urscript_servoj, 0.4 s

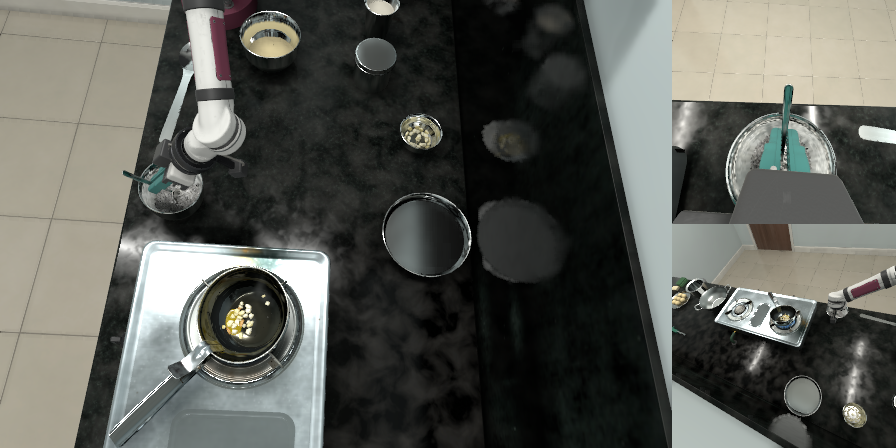R joints -11 61 65 -59 80 99, 507 -40 70, -3 -56 -83, -100 6 -1, 6. Camera 889 220 862, -38 7 -92, -3 100 9
servoj([-0.1872, 1.0643, 1.1287, -1.0327, 1.4019, 1.7364])
rq_move(237)

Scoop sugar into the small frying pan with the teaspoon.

servoj([-0.1135, 0.9748, 1.1875, -0.8098, 1.2842, 1.6225])
rq_move(254)
